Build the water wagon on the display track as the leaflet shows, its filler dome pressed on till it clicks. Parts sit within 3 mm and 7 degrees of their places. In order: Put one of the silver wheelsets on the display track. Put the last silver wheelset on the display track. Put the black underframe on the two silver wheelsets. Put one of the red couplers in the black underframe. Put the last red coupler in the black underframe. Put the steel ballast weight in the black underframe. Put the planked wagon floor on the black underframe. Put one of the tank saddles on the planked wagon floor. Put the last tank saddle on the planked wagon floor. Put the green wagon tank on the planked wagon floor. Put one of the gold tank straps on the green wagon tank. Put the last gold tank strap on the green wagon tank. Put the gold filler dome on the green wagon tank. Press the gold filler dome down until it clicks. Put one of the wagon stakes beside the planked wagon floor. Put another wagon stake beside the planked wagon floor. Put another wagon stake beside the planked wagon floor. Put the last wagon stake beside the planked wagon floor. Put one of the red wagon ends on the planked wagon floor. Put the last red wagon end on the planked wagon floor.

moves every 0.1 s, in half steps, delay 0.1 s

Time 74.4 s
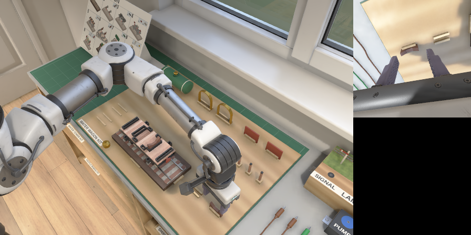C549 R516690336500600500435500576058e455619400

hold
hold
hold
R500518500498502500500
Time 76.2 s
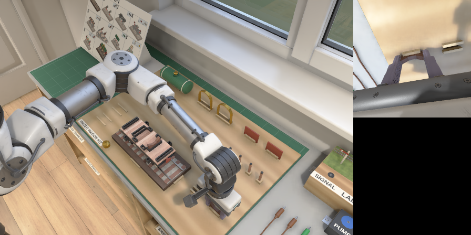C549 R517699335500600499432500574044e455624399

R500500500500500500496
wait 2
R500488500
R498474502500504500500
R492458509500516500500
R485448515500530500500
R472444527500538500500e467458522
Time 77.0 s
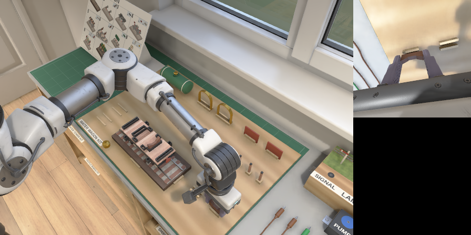C549 R516693336500600499438500579044e453620401

R462448540500540500500e452458529
R454454550500540500500e436466535
R449458555500540502500
R444462561500538502500
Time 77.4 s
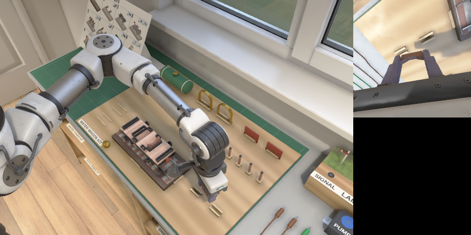C549 R508682345500600499463501593044e440612407

R439466562500538500500e411474530
R437468565500540500500e406472525
R436470567502540500500
R434476569502540502500
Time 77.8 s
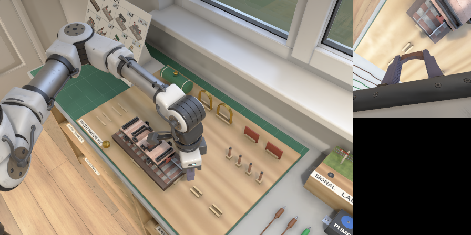C549 R495675358500600499490501600044e420608413

R434476569500540502500
R434480569500540500500e394488502
R436482569500540500500e395488496
R436486567500540500500e398496491
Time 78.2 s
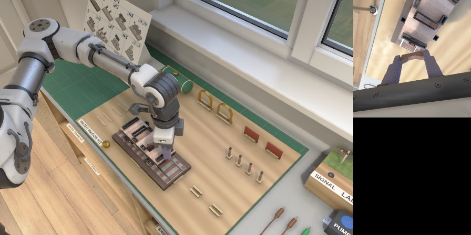C549 R481671372500600500519500598044e398605413

R439490564500540500500e405500486
R442496560500540500500e416500482
R444498557502540500500
R451504552502540500500
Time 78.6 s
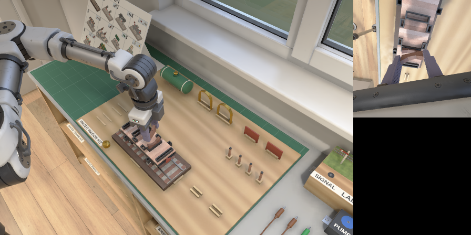C549 R468669385500600499546501589044e380606409

R457510545500540500500
R467520534500540502500
R477526524500538502500
R490526512500524500500
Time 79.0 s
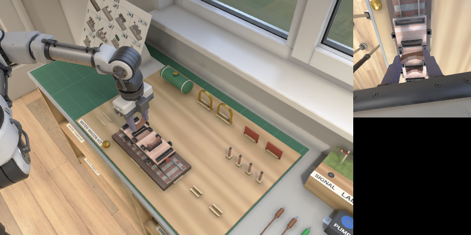C549 R460671393500600499569501573044e371609406

R497520506
R500512500
hold
hold
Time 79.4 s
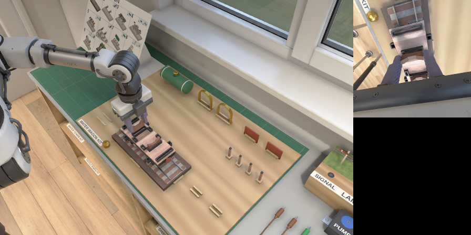C549 R459675394500600499574500567044e370611406

hold
R500504500502500502500
R502508500504500503500
R502514500e507492503
R500516500e504498501
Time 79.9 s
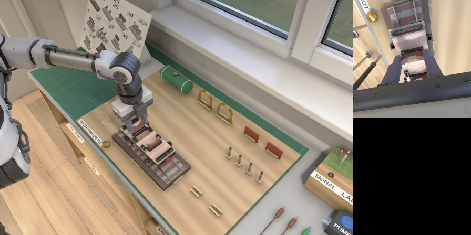C549 R459676394499600501574500568044e371610407

R500514500
R500512500
R500506500
hold
